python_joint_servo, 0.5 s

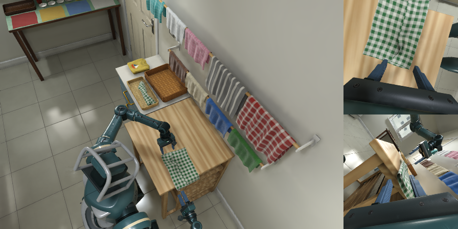R joints 5 36 -21 93 127 -67 -166, 395 -114 1, 8 100 0, 32 -2 95, 46. L joints 84 51 -83 107 95 -81 -35, 446 166 89, 1 -26 -97, -100 1 -1, 69. Torso joints 299. Base. Camera 76 -468 1510, 30 50 -81, 88 -48 3
right.servo_j([0.094, 0.626, -0.362, 1.622, 2.220, -1.169, -2.896])
right.gripper.move(0.046)
left.servo_j([1.459, 0.887, -1.442, 1.870, 1.657, -1.408, -0.610])
left.gripper.move(0.069)
torso.move(0.299)
base.move(0.000, 0.000, 0.000)

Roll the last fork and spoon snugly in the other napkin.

right.servo_j([0.103, 0.577, -0.370, 1.633, 2.169, -1.153, -2.904])
left.servo_j([1.460, 0.887, -1.441, 1.870, 1.657, -1.409, -0.609])
